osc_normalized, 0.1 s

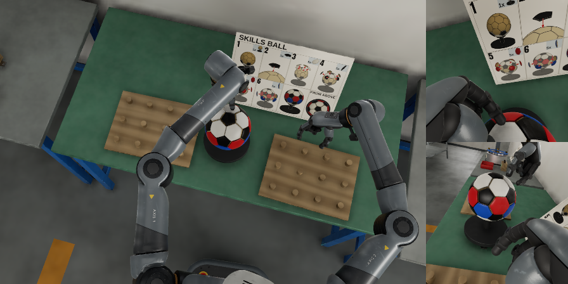R 616 -195 991, -39 16 -91, 39 92 0, 41, tips 16 7 123, 27 85 125, 6 44 75, -13 40 67. L 694 89 1035, -50 -29 -82, -78 -26 57, 14, tips 15 -25 124, 25 -66 125, 6 -44 74, -13 -41 67. Base. Camera 103 66 2334, 32 5 -95, 14 -99 0

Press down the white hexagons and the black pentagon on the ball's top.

[0.000, 0.000, 0.000, 0.000, 0.000, 0.000, 0.16, 0.000, 0.000, 0.000, 0.000, 0.000, 0.000, 0.000, 0.000, 0.000, 0.000, 0.000, 0.000, 0.008, 0.002, 0.007, 0.000, 0.000, 0.000, 0.71, 0.000, 0.000, 0.000, 0.000, 0.000, 0.000, 0.000, 0.000, 0.000, 0.000, 0.000, 0.000, 0.000, 0.000, 0.000]
